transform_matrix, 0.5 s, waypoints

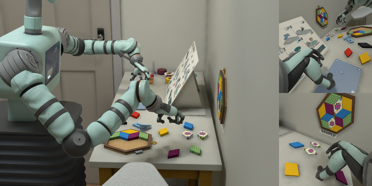R 550 -58 85, 5 45 -89, 99 -13 -1, 30, tips 13 10 95, 13 69 96, 6 36 62. L 395 360 94, -21 -37 -91, -87 49 0, 31, tips 13 -9 91, 13 -69 91, 5 -37 62. Base. Camera 562 -1456 705, -9 94 -34, 100 8 -2
right matrix: 0.118 0.992 0.050 0.550 0.884 -0.128 0.449 -0.058 0.452 -0.009 -0.892 0.085; gripper: 0.030; thumb: 0.013 0.010 0.095; index: 0.013 0.069 0.096; middle: 0.006 0.036 0.062
left matrix: -0.443 -0.873 -0.205 0.395 -0.790 0.488 -0.372 0.360 0.425 -0.003 -0.905 0.094; gripper: 0.031; thumb: 0.013 -0.009 0.091; index: 0.013 -0.069 0.091; middle: 0.005 -0.037 0.062
base: 0.000 0.000 0.000

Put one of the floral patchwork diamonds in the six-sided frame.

right matrix: 0.277 0.952 0.134 0.585 0.845 -0.307 0.437 -0.020 0.457 -0.008 -0.889 0.056; gripper: 0.025; thumb: 0.013 0.014 0.091; index: 0.013 0.065 0.092; middle: 0.005 0.036 0.061
left matrix: -0.451 -0.868 -0.210 0.395 -0.785 0.497 -0.370 0.359 0.425 -0.002 -0.905 0.094
